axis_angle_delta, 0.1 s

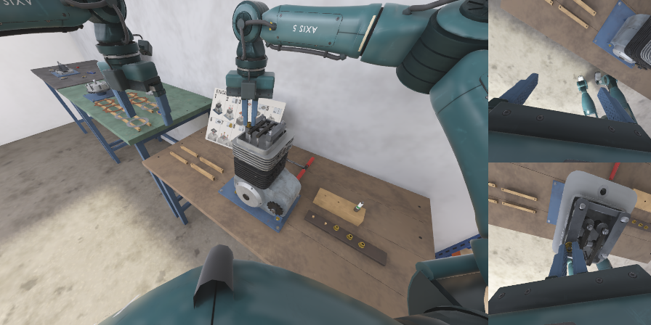R 521 -78 357, 0 0 -100, -27 -96 0, 11. L 524 183 386, 0 0 -100, -46 -89 0, 110. Base. Head -7 43. Camera 111 -11 582, 73 -9 -68, -13 -99 0

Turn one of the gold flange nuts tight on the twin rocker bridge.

right position: 0.2 0.0 0.0; rotation: -0.02 0.00 -1.00 29.3; gripper: 0.0
left position: 0.0 0.0 0.0; rotation: -0.38 0.77 -0.51 0.1
base: 0.0 0.0 0.0
head: 0.2 0.0
